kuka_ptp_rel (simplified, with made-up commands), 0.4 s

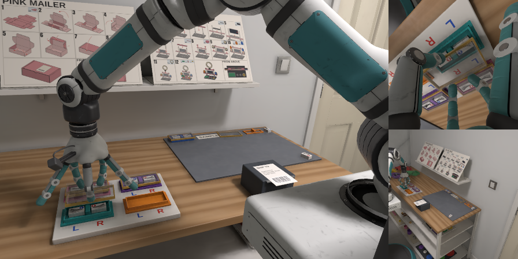R joints -49 43 84 0 54 50, 464 466 79, 0 -1 -100, 100 -2 0, 56, tips 0 -35 146, 105 -34 136, 21 29 147, -22 28 146, -103 -33 137. Torso joints 701. Base. Camera -149 446 453, 87 -36 -34, -37 -93 4

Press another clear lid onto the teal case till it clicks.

PTP_REL {A1 -1.36, A2 0.84, A3 -0.13, A4 0.32, A5 -0.92, A6 0.96}
GRIP(40.6)
SET_ring({ring_x 1.1, ring_y 0.7, ring_z 0.7})
